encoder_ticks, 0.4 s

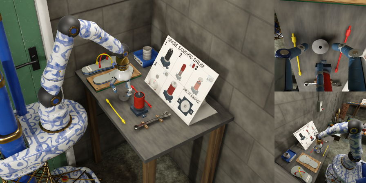R joints -8 19 -7 117 3 44 27, 456 14 60, 1 0 -100, 89 -46 1, 70, tips 0 -43 147, 37 22 146, -37 22 146. Torso joints 492. Base. Camera -240 -1244 1248, 41 65 -64, 85 -53 0
1959,2265,1974,3379,2079,2545,2359,70,0,-43,147,37,22,146,-37,22,146,492,0,0,2048

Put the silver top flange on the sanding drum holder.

1962,2291,1976,3391,2084,2507,2355,70,0,-43,147,38,21,146,-37,22,146,492,0,0,2048
